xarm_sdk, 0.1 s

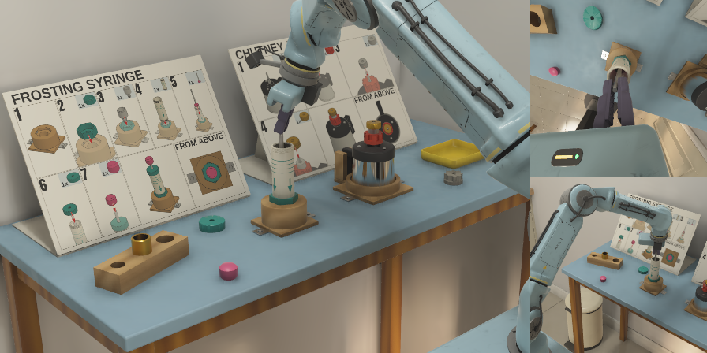R 702 -61 191, 29 17 -94, 51 -86 0, 6. Base. Camera -460 888 644, 74 -58 -34, -62 -78 -3
arm.set_servo_cartesian([702.1, -61.0, 191.3, 180.0, -19.5, 30.7])
arm.set_gripper_position(74)
base.move(0.0, 0.0, 0.0)

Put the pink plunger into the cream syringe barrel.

arm.set_servo_cartesian([702.0, -61.0, 187.9, 180.0, -19.5, 30.7])
arm.set_gripper_position(0)
base.move(-0.1, 0.0, 0.0)
